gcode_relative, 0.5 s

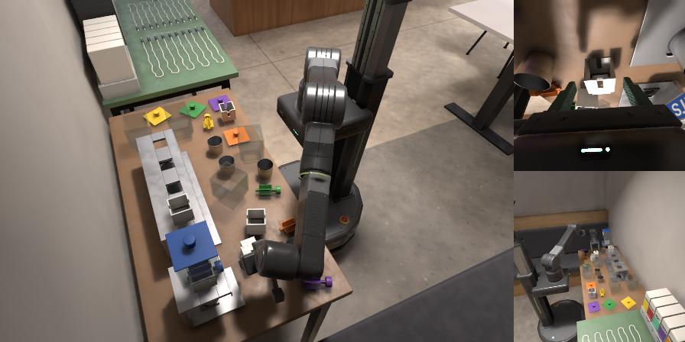R 507 477 76, 0 -49 -87, 100 0 0, 82. Base. Camera 652 853 912, -24 -61 -76, -92 39 -1

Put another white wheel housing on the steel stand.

G91 G1 X0.6 Y-5.3 Z-14.7 A-0.2 B0.1 C0.0 S81.6
